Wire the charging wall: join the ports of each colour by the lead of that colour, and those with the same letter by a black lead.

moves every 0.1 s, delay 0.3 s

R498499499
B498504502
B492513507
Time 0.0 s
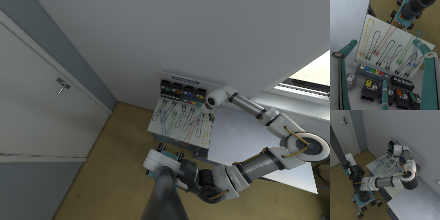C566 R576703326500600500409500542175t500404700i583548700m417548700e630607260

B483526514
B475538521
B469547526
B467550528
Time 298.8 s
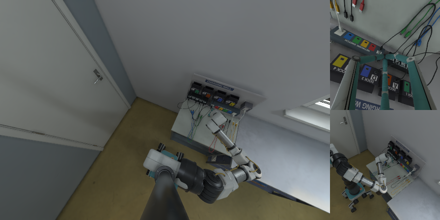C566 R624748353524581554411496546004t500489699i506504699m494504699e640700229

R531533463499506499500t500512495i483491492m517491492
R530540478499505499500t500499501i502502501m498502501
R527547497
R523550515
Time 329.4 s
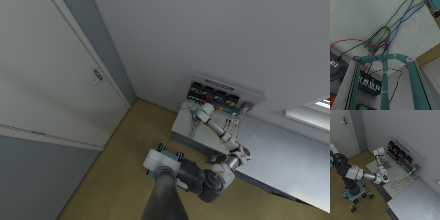C566 R585763351500598518402497520003t500492700i507504700m493504700e631702260

hold
hold
hold
R499508500500501499500
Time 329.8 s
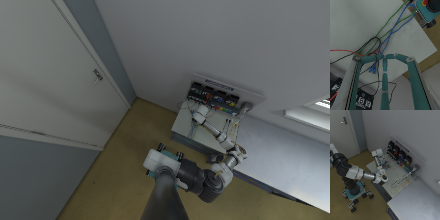C566 R580772343501600508402499519003t500492700i507504700m493504700e629705261

R500518501500503499500
R501529502500504500500
R502534503500505500500
R502531502500504500500
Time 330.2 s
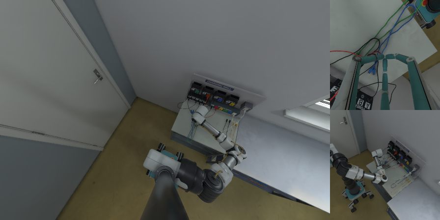C566 R580774343501600507402499519003t500492700i507504700m493504700e628706261

R501524501500503500500
R500513501
hold
hold
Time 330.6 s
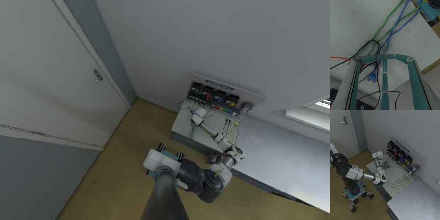C566 R581785344501600507403499524003t500492700i507504700m493504700e626710260

hold
hold
R499508500500499500500
R499517500500497500500
R499521500
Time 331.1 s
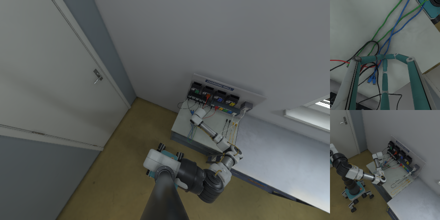C566 R581787344501600507403499525003t500492700i507504700m493504700e625711260

R499517500
R499510499
R499505499
hold
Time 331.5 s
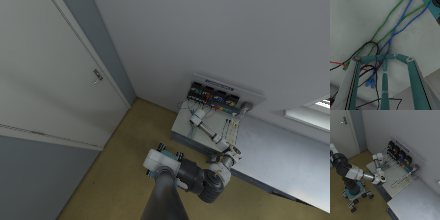C566 R581793345501600507403499523003t500492700i507504700m493504700e624713259

hold
R493503490500504499500m500500499
R487503480500509499500
R480503470500513500500i502500501
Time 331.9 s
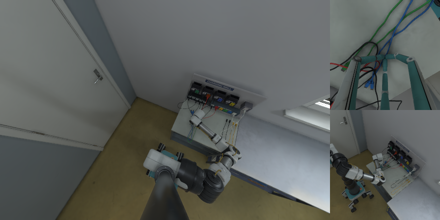C566 R581794345501600507403499523003t500492699i507504699m493504700e624713260

R476502466500516500500
R471502469500517500500i503501501
R467502473499517500500
R462502478499517501500i504501501
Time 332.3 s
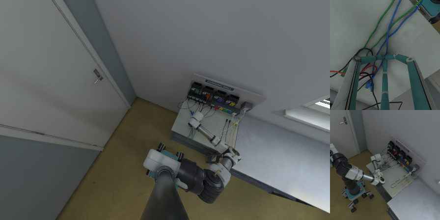C566 R576794338502600508406499535002t500492699i505503699m493504699e623716255

R460502482499516501500
R458502487499515500500
R457502491499513500500i503502502
R456502495500511500500t500499501
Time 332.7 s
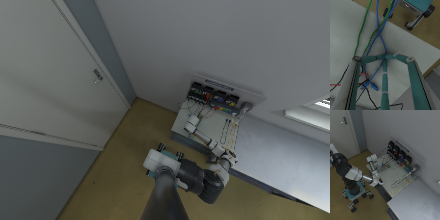C566 R567794331503600507414499551002t500492699i506503699m493504699e620720253

R457502498500510500500i503503502e474513512
R461503499500508500500
R467503501500506500500
R478503500
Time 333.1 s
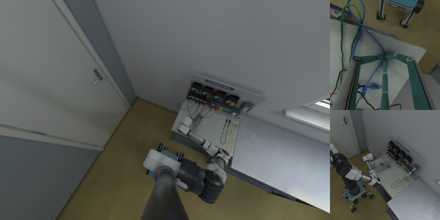C566 R551794329505600506423500564003t500491700i507503699m493504699e609728257

Ri504503502
hold
hold
Rt500501500
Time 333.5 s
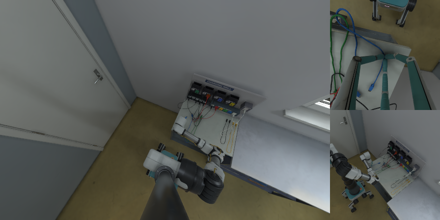C566 R544794329505600506426500568003t500491700i507503699m493504699e604730260

Ri504504502
hold
R498498499
R498491499i505504502
R498483499
R499476499i501500500
R499478499i497498499
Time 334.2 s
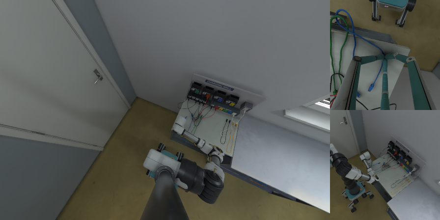C566 R543794329505600506426500568004t500492700i507505700m493504699e603730260

Ri496497498
R499494500
hold
hold
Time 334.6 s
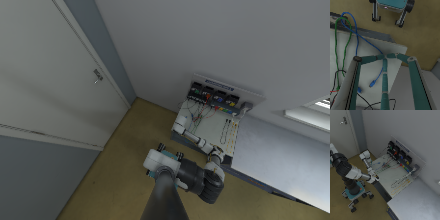C566 R543787328505600506426499568005t500492700i509506701m493504699e604729261

R499497499
R497489496501500499500
R496480494503500497500e508492506
R501476501507500493500e513485513
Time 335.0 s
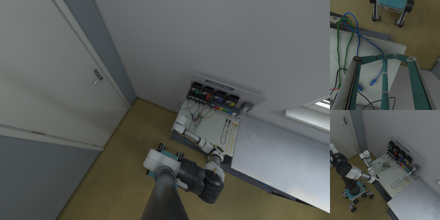C566 R543786328505600506426499568003t500492700i507504699m493504699e604729261

R510478511511499490500e513483515
R519485524514499487500e511485512
R523492531515498487500
R526497535516498486500
